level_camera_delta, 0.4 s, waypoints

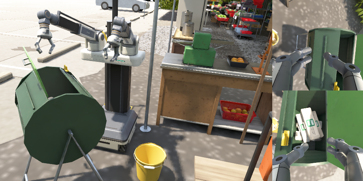R -579 397 1389, 11 88 -47, -79 -21 -57, 42, tips 0 -30 145, 12 29 146, -12 29 147. L -149 403 1334, -20 86 -46, -74 -44 -50, 27, tips 0 23 146, 12 -22 146, -12 -22 146. Camera 1570, 2 42 91, 100 -6 0

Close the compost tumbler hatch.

R445424507474499480501t500500500i500500500m500500500 L500500500500500500501t500500500i500500500m500500500
